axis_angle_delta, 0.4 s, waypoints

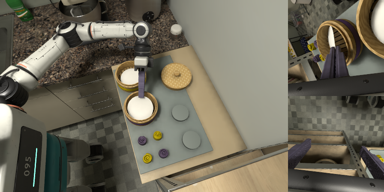R 358 -256 199, 0 0 -100, 0 100 0, 128. L 482 237 96, -17 -66 -73, 19 71 -68, 1. Camera 459 -70 754, 4 41 -91, 98 -18 -3

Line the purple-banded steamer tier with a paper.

right position: 0.0 0.0 0.0
left position: 0.0 0.1 -0.9; rotation: 0.95 -0.30 0.00 2.8; gripper: 1.3
